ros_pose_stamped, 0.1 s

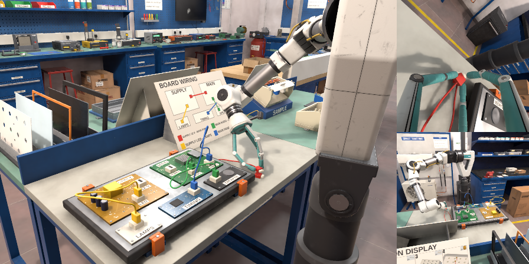R 241 -359 887, -60 47 -65, 30 88 36, 22, tips 0 -19 199, 14 8 198, -15 9 199. Base. Camera 36 580 1377, 39 -84 -37, -90 -43 2
pose: {position: {x: 0.2411, y: -0.3585, z: 0.8868}, orientation: {x: -0.075, y: -0.905, z: -0.228, w: 0.351}}
gripper: {position: 0.0223}
thumb: {thumb_x: 0.0000, thumb_y: -0.0192, thumb_z: 0.1990}
index: {index_x: 0.0138, index_y: 0.0078, index_z: 0.1982}
middle: {middle_x: -0.0153, middle_y: 0.0087, middle_z: 0.1994}
base: {forward: 0.0000, left: 0.0000, turn_left: 0.000}

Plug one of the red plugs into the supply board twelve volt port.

pose: {position: {x: 0.2423, y: -0.3544, z: 0.8816}, orientation: {x: -0.110, y: -0.901, z: -0.242, w: 0.342}}
gripper: {position: 0.0037}
thumb: {thumb_x: 0.0000, thumb_y: -0.0112, thumb_z: 0.1970}
index: {index_x: 0.0078, index_y: 0.0048, index_z: 0.1963}
middle: {middle_x: -0.0073, middle_y: 0.0026, middle_z: 0.1964}
